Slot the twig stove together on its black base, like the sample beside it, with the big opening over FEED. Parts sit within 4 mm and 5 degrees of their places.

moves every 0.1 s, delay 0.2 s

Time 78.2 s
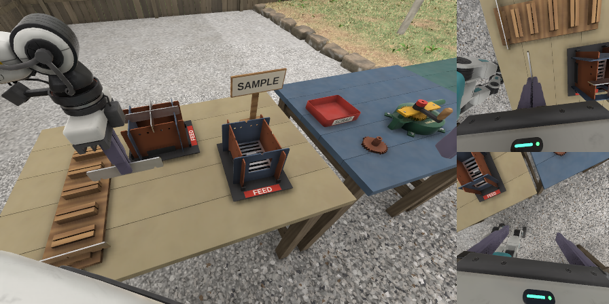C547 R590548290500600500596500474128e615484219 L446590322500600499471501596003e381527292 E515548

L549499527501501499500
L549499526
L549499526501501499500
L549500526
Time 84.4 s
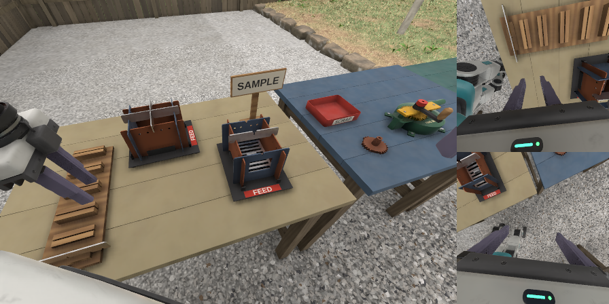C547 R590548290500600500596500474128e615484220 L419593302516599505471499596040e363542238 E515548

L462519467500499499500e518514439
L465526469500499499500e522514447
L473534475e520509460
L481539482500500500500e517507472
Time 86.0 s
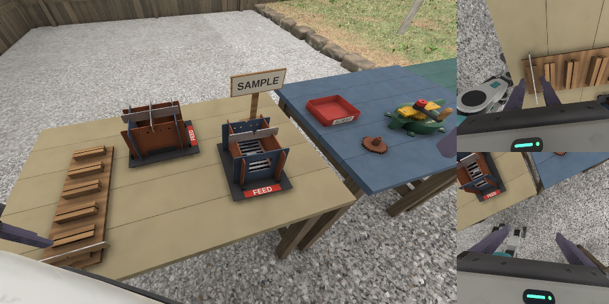C547 R590548290500600500596500474128e614484219 L395623281519598506470500595040e373542204 E515548

L500516500e495491509
L500510500e498498503
L500504500
hold
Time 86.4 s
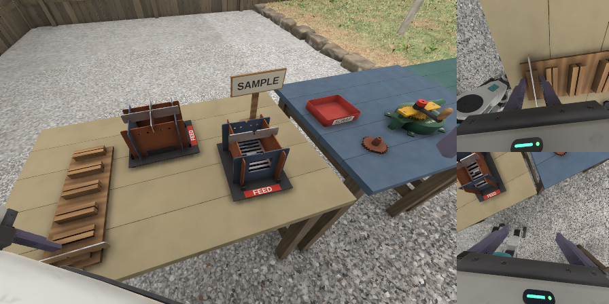C547 R590547290500600500596500474128e615484219 L395630281520598506470500595040e371538207 E515548

hold
L500500500500500500460
hold
hold
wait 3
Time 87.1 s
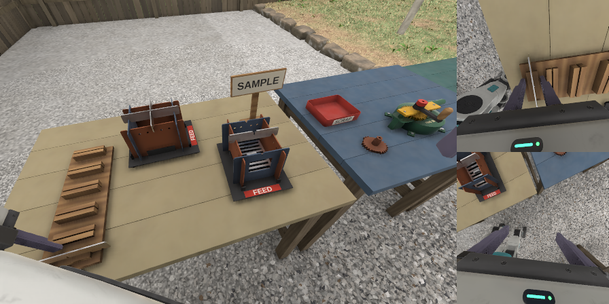C547 R590547290500600500596500474128e614484219 L395630281519598506470500595023e371538207 E515548

hold
hold
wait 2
L500494500
L500487500
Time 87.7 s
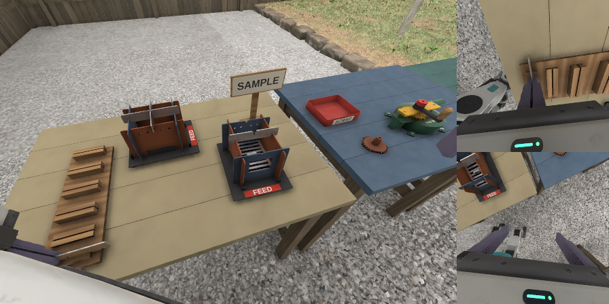C547 R590547290500600500596500474128e614484219 L395630281519598506470500595002e371538207 E515548

L501475501
L502464502500499499500e504497493
L503455507500497499500e502499496
L507451513500496500500e496496506
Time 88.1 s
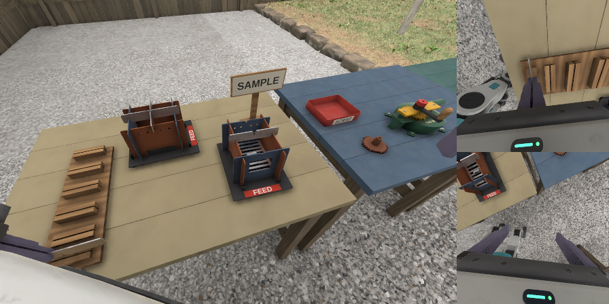C547 R590548290500600500596500474128e614484219 L395620282520598506469500595002e372536205 E515548

L512453520500494500500e491496519
L517457527500492500500e486498529
L521464534500489499500e483497541
L525470537500488499500e483498549
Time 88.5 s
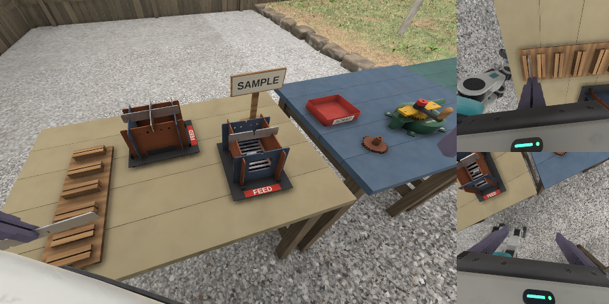C547 R590547290500600500596500474128e614484220 L400599290518598508461500592002e368535212 E515548

L529476540500487500500e488496554
L531481541501486500500e491497558
L534487541501485499500e496499560
L535490541501485499500
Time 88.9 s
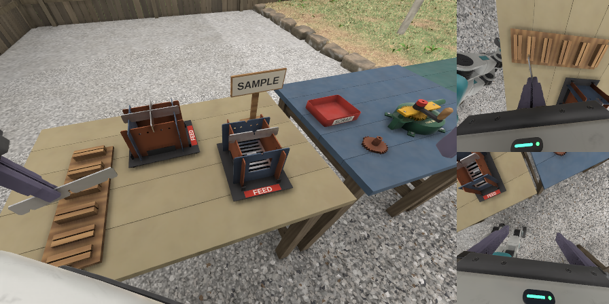C547 R590547290500600500596500474128e615484219 L412588307516598511444500583002e363533236 E515548

L538493539500485499500
L540495537501485500500
L541497535501485500500
L542499533501485499500
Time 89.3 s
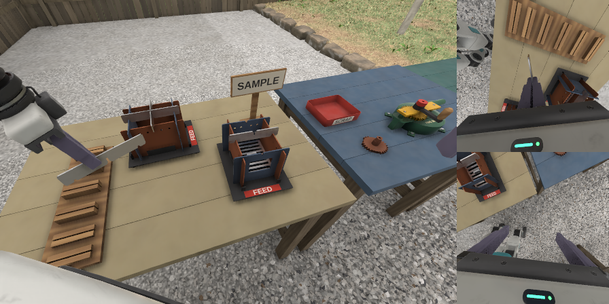C547 R590547290500600500596500474128e615484219 L428585324513598515426500568002e365533264 E515548

L544499531501484499500
Re500500501 L546499529501484500500e532498552
L547499527501485500500
L548499525501485500500
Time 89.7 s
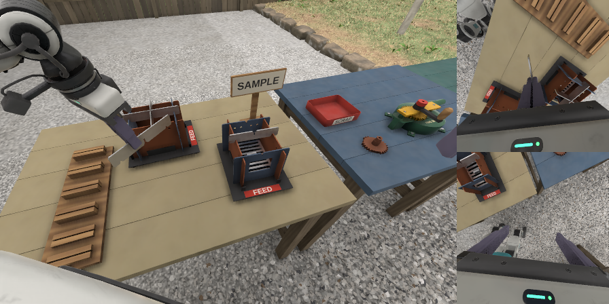C547 R590547290500600500596500474128e615484219 L448585338510598518412500548002e378534288 E515548

L549500521500485499500
L550500519500485499500
L550500517501485500500
L551499514501485500500
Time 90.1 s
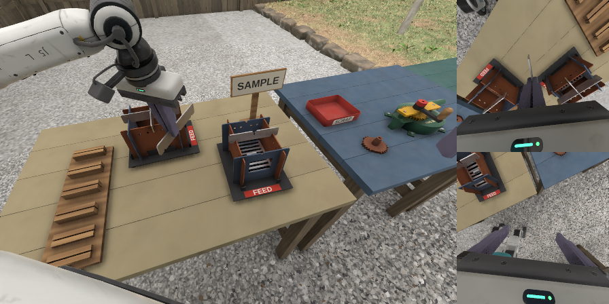C547 R590548290500600500596500474128e615484219 L469585347505598519404500527002e397533307 E515548

L552499511501485499500
L553499510501486499500
L553499508501486500500
L553499505501485500500
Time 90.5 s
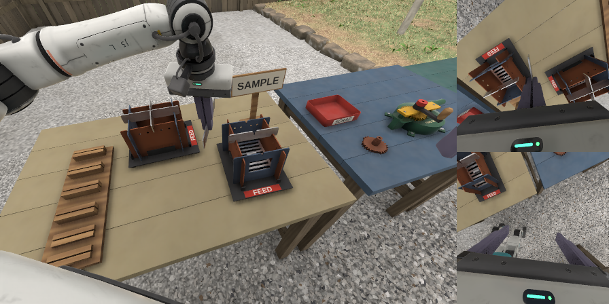C547 R590548290500600500596500474128e615484219 L492585353500598520400500505002e421532317 E515548

L552499503501485499500
L549500501501487499500
L538506500501490499500
L526511500501493499500
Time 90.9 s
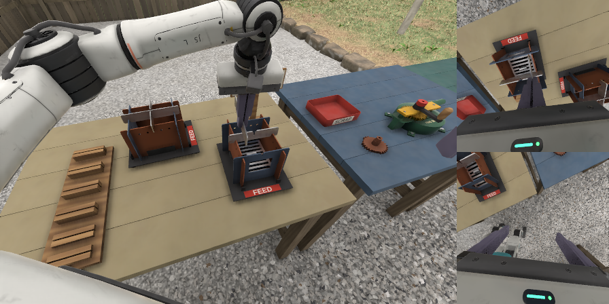C547 R590548290500600500596500474128e614484219 L514585354496598519402499482002e446530319 E515548

L513513501501496499500
L504510500
L500505500500500500500
hold
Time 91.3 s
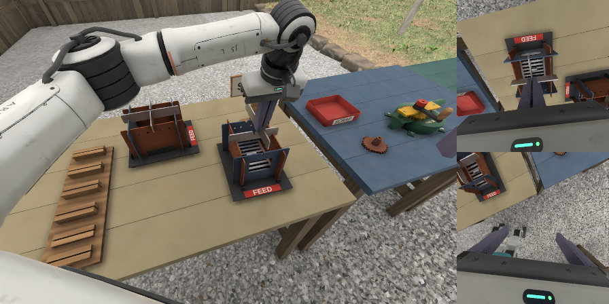C547 R590548290500600500596500474128e615484219 L522590354495598520403500475002e454532318 E515548

L500500500
hold
L499500500
L499503501
L499506502
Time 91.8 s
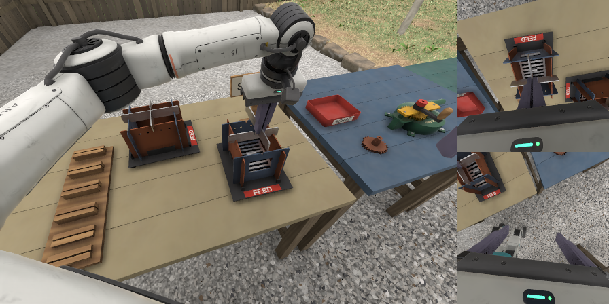C547 R590548290500600500596500474128e615484219 L521590354495598520403500475002e454533318 E515548

L499509501500501500500
L499511500
L500512500
L500512500
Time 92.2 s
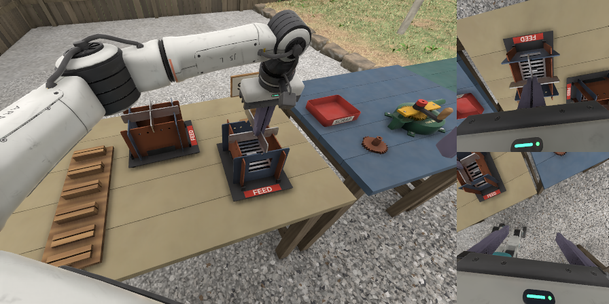C547 R590548290500600500596500474128e615484219 L521594355495598520403500476002e453535318 E515548

L500512500
L500512500
L500509500
L500506500
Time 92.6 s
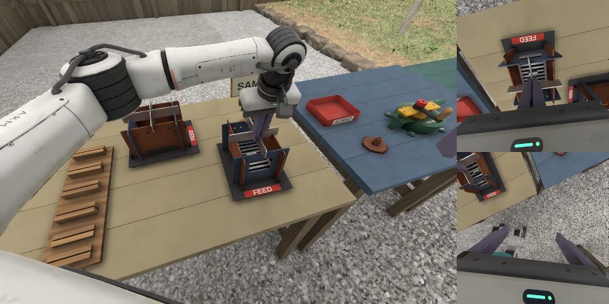C547 R590548290500600500596500474128e615484219 L521600355495598520403500476002e453537318 E515548

hold
hold
hold
hold
L500501500500500500538
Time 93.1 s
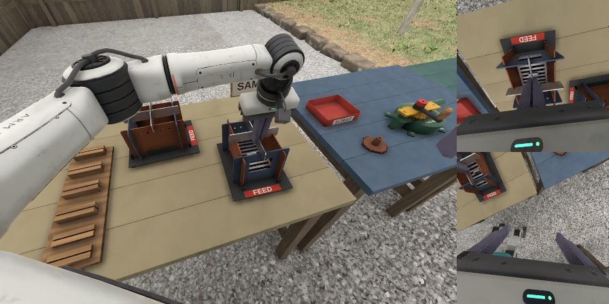C547 R590548290500600500596500474128e615484220 L521601355495598520403500476002e453538318 E515548

hold
hold
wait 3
L500498499
L500494500
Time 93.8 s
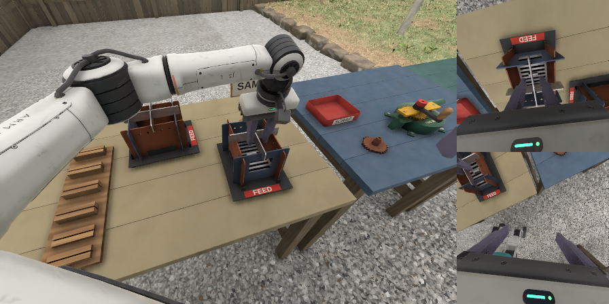C547 R590548290500600500596500474128e615484219 L521602355495598520403500476040e453538318 E515548

L500487500
L500475500
L500464499
L498456496
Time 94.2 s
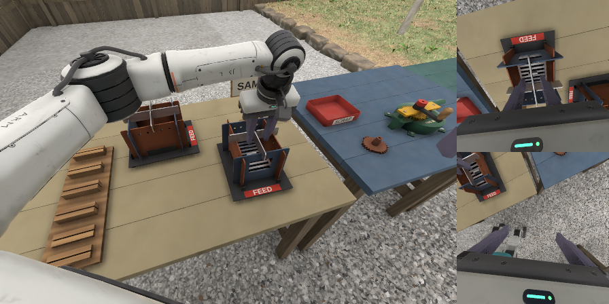C547 R590548290500600500596500474128e615484219 L521598355495598520403500476040e453535318 E515548

L494452491
L486456482e486475500
L480465474e476470499
L479478472e473470497
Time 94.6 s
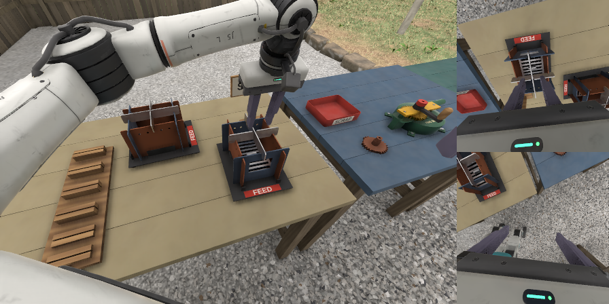C547 R590548290500600500596500474128e614484219 L519578352495598520403500477040e450525318 E515548

L481489474e477479497
L486495482
L492498489
L497499495
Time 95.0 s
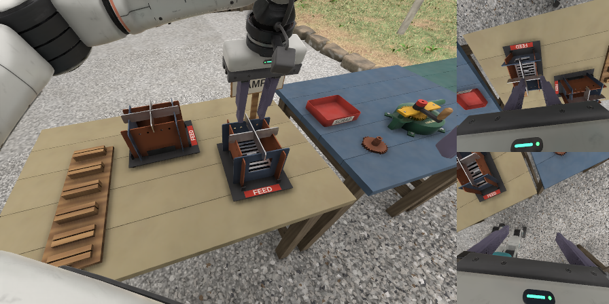C547 R590548290500600500596500474128e615484220 L511570341495598521403500477040e440516317 E515548

hold
L500500500
hold
hold
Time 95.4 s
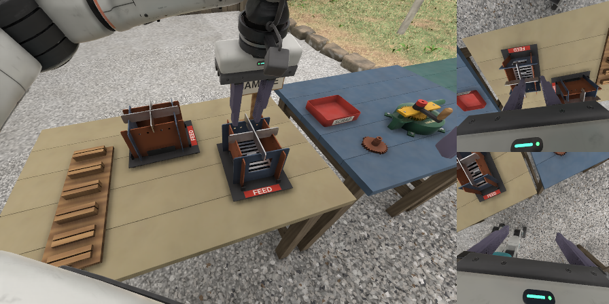C547 R590548290500600500596500474128e615484220 L509569339495598520403500476040e439516317 E515548

hold
hold
L500501500
hold
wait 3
